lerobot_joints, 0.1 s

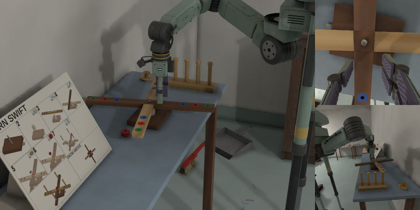R joints 35 108 -91 118 -74 81 66, 612 181 96, 0 0 -100, 28 -96 0, 52. Torso joints 618. Base. Camera -57 1765 898, 36 -82 -44, -92 -39 -1
{"j1.pos": 35.0, "j2.pos": 108.3, "j3.pos": -90.7, "j4.pos": 118.1, "j5.pos": -74.1, "j6.pos": 80.8, "j7.pos": 65.6, "grip.pos": 43, "t1.pos": 617.7, "forward.pos": 0.0, "left.pos": 0.0, "turn_left.pos": 0.0}

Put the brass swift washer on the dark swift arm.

{"j1.pos": 40.1, "j2.pos": 108.5, "j3.pos": -87.5, "j4.pos": 115.7, "j5.pos": -72.3, "j6.pos": 84.2, "j7.pos": 52.1, "grip.pos": 43, "t1.pos": 617.6, "forward.pos": -0.1, "left.pos": -0.2, "turn_left.pos": 0.0}
